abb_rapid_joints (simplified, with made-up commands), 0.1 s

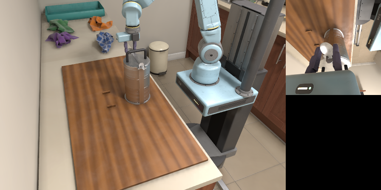R joints 28 12 19 116 -22 62 -114, 448 -82 1071, 0 0 -100, -100 -1 0, 31. Torso joints 526. Base. Camera 730 831 1544, -27 -74 -62, -94 34 0
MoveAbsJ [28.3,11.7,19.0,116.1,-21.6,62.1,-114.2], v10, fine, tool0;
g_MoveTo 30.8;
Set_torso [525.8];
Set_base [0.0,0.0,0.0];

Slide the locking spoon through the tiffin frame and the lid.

MoveAbsJ [28.3,11.8,18.9,115.9,-21.6,62.1,-114.2], v10, fine, tool0;
g_MoveTo 41.9;
Set_base [0.0,0.1,0.0];
